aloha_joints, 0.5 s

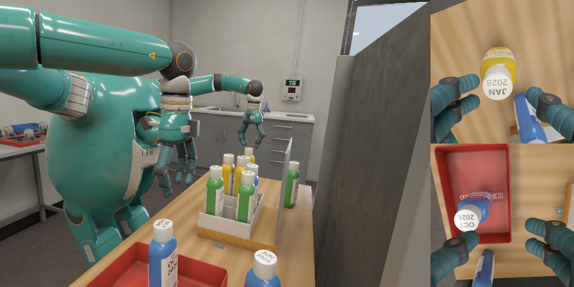R joints 99 89 -76 121 106 -87 -36, 390 -291 244, 0 0 -100, 1 100 0, 46, tips 0 -32 145, 12 31 147, -12 31 146. L joints 87 88 -71 113 -80 85 23, 423 325 201, 0 -1 -100, 92 -39 0, 46, tips 0 33 146, 12 -31 147, -12 -31 147. Torso joints 467. Base. Camera 610 -700 441, -31 92 -23, 94 33 5
[1.522, 1.530, -1.235, 1.973, -1.402, 1.478, 0.397, 0.37, 0.000, 0.033, 0.146, 0.012, -0.031, 0.147, -0.012, -0.031, 0.147, 1.728, 1.559, -1.323, 2.104, 1.842, -1.516, -0.631, 0.36, 0.000, -0.032, 0.145, 0.012, 0.031, 0.147, -0.012, 0.031, 0.146, 0.467, 0.000, 0.000, 0.000]

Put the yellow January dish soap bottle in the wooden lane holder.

[1.466, 1.520, -1.254, 1.998, -1.454, 1.417, 0.415, 0.12, 0.000, 0.019, 0.144, 0.012, -0.019, 0.145, -0.012, -0.019, 0.145, 1.728, 1.558, -1.323, 2.103, 1.842, -1.516, -0.632, 0.37, 0.000, -0.032, 0.145, 0.012, 0.030, 0.147, -0.012, 0.031, 0.146, 0.467, 0.000, 0.000, 0.000]
